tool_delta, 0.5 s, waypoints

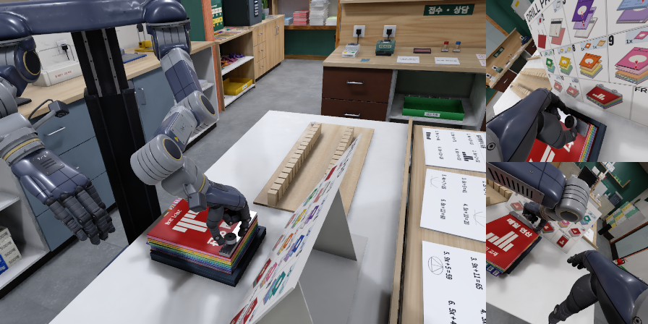R -305 362 472, 0 100 -1, 90 0 -43, 96, tips 15 -12 123, 21 106 124, 4 106 125, -13 107 122, -28 104 102. L -55 474 545, 0 100 -1, -88 0 -47, 18, tips 15 -24 124, 15 -70 125, 7 -44 74, -10 -40 66, -21 -39 59. Base. Camera 562, -3 48 87, 100 6 0

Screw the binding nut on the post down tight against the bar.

R500500500500500500500t500500500 L499500500500500500492t500495500i500505500m500500500r500500500l500500500 B500500500
